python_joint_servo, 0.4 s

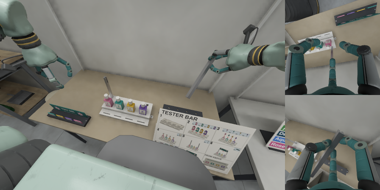R joints 99 58 -85 115 -125 58 -28, 599 -188 1261, 70 44 -56, 8 -83 -56, 26, tips 0 -11 147, 22 15 147, -21 15 147. L joints 133 84 -108 114 -131 143 82, 333 461 1218, 0 0 -100, -26 97 0, 60, tips 0 28 147, 37 -22 147, -37 -21 147. Torso joints 484. Base. Head 15 50. Camera 100 21 1515, 62 17 -77, 26 -97 0
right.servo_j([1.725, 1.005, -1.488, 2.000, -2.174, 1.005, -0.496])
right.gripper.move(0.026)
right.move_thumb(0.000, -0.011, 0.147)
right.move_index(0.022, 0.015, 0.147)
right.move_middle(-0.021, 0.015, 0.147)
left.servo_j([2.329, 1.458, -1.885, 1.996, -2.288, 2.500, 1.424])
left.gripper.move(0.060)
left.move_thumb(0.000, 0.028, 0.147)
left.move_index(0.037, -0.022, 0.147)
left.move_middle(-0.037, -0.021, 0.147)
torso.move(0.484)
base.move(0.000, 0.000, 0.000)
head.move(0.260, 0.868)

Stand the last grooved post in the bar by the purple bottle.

right.servo_j([1.581, 0.914, -1.443, 2.066, -2.238, 0.642, -0.598])
right.gripper.move(0.012)
right.move_thumb(0.000, 0.011, 0.134)
right.move_index(0.018, -0.001, 0.143)
right.move_middle(-0.016, -0.001, 0.142)
left.servo_j([2.328, 1.458, -1.886, 1.995, -2.288, 2.499, 1.424])
left.gripper.move(0.061)
left.move_thumb(0.000, 0.029, 0.147)
left.move_middle(-0.038, -0.022, 0.147)
